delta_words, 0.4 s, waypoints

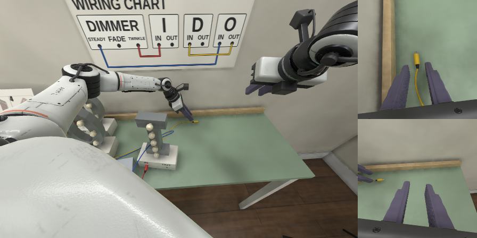R 258 233 368, 12 75 66, 99 0 -17, 31. L 67 514 537, 53 84 6, 12 0 -99, 31. Base. Head 35 45. Camera 572, 0 71 71, 100 0 0

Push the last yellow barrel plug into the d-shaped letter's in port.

R right 0 L right 26 down 35 away 3 tipaway 0 B500500500 E500500
